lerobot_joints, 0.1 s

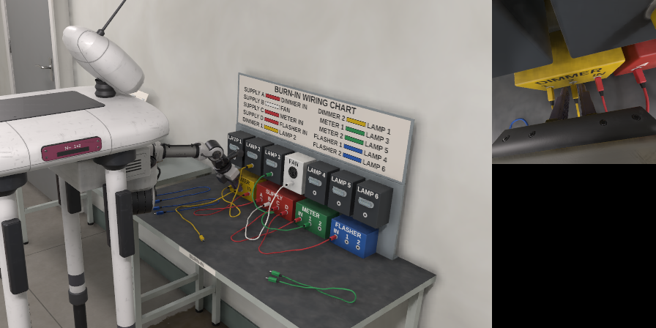R joints -73 90 96 87 -79 -51 -19, 864 282 49, 57 1 -82, 1 -100 0, 20. Torso joints 596. Camera -460 -1277 922, 62 70 -35, 76 -65 4
{"j1.pos": -72.6, "j2.pos": 89.7, "j3.pos": 96.0, "j4.pos": 86.5, "j5.pos": -79.2, "j6.pos": -50.8, "j7.pos": -18.8, "grip.pos": 18, "t1.pos": 595.6}

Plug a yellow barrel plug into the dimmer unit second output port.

{"j1.pos": -73.4, "j2.pos": 89.6, "j3.pos": 96.0, "j4.pos": 87.7, "j5.pos": -78.7, "j6.pos": -50.8, "j7.pos": -19.3, "grip.pos": 18, "t1.pos": 595.6}
